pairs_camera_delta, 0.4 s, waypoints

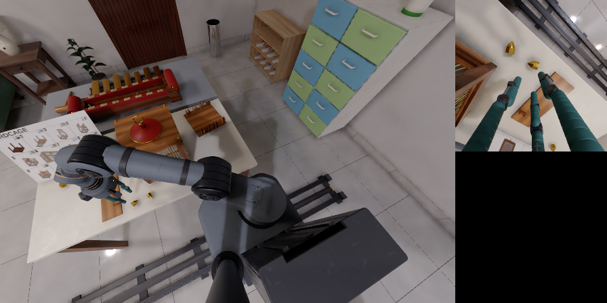R -508 215 779, 0 50 87, 28 83 -48, 46. Base. Camera 874, 0 -49 -87

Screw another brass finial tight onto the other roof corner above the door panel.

position x=-1 y=+1 z=+1 rotation rx=+0.1 ry=+0.2 rz=-0.1 | base forward=+0 left=-8 turn_left=+0.1
